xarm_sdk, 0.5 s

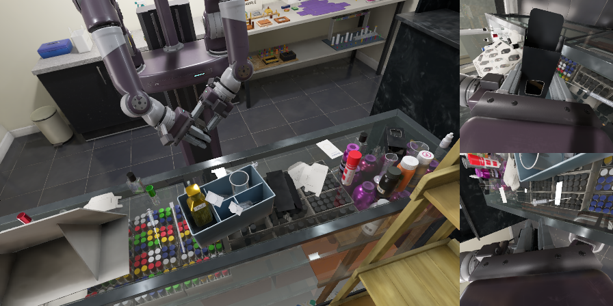R 482 21 170, 6 66 -75, 17 -75 -64, 13. L 409 18 174, 16 -74 -65, 8 67 -74, 55. Base. Camera 1073 14 682, -70 10 -70, 24 96 -11
right.set_servo_cartesian([481.9, 21.4, 170.1, -139.6, -9.4, 5.3])
right.set_gripper_position(121)
left.set_servo_cartesian([409.3, 18.2, 173.6, -131.3, 9.2, -176.2])
left.set_gripper_position(501)
base.move(0.0, 0.0, 0.0)

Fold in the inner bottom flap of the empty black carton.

right.set_servo_cartesian([492.8, 29.9, 185.7, -139.5, 10.2, -17.6])
right.set_gripper_position(222)
left.set_servo_cartesian([409.8, 17.6, 172.5, -131.4, 9.1, -176.3])
left.set_gripper_position(463)
base.move(-0.1, 0.1, 0.0)
